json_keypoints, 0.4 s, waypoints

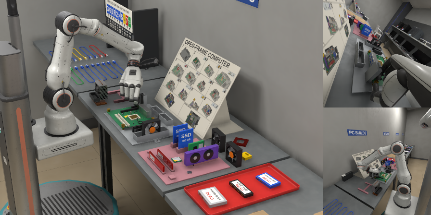R 415 -132 825, -10 -14 -99, -59 -79 17, 5, tips 25 46 155, 26 82 156, 9 62 99, -14 58 89, -30 58 80. Base. Camera -743 -2132 1888, 50 76 -42, 84 -55 0
{"arm": {"points": [427.2, -115.4, 943.5, 422.9, -122.0, 823.1, 408.0, -141.8, 827.3], "thumb": [25.3, 45.9, 155.3], "index": [25.8, 82.3, 156.4], "middle": [9.5, 62.4, 99.1], "ring": [-13.9, 57.6, 88.8], "little": [-30.5, 57.7, 79.7]}, "base": [0.0, 0.0, 0.000]}

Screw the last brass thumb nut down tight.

{"arm": {"points": [427.6, -115.7, 943.3, 421.8, -124.4, 823.3, 409.9, -140.1, 826.7], "thumb": [10.1, 51.4, 154.9], "index": [39.3, 78.4, 156.2], "middle": [9.4, 62.4, 99.2], "ring": [-14.1, 57.5, 89.0], "little": [-30.0, 57.8, 79.7]}, "base": [0.0, -0.1, 0.000]}
